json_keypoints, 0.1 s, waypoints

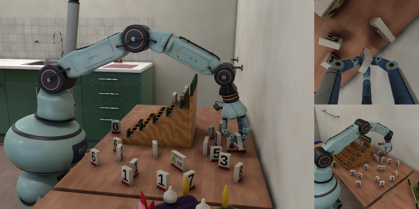R 706 -8 918, 27 9 -96, 93 25 28, 19, tips 0 -22 147, 14 8 146, -12 8 146. Base. Camera 613 -1229 1333, -18 96 -24, 98 18 0
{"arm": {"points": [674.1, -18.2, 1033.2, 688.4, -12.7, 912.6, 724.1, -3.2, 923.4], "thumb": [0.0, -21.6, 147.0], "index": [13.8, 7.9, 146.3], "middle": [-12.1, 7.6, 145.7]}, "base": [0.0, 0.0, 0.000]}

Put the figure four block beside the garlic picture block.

{"arm": {"points": [598.5, -33.1, 1097.2, 618.1, -21.8, 978.7, 641.2, -17.3, 985.5], "thumb": [0.0, -14.1, 144.1], "index": [13.7, 7.7, 146.1], "middle": [-5.2, -0.6, 141.7]}, "base": [0.5, -0.4, 0.000]}
